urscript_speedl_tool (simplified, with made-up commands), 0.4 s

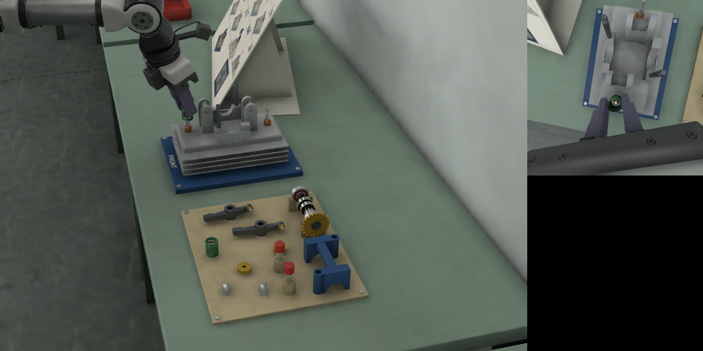R -154 719 1342, 25 95 19, 59 1 -80, 21. Base. Camera 1695, 0 55 84, 100 1 0

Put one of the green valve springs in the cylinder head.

speedl(in_tool([-0.018, 0.000, 0.054, 0.00, 0.00, 0.00]), a=5)
rq_move(255)
set_base([0.000, 0.000, 0.000])
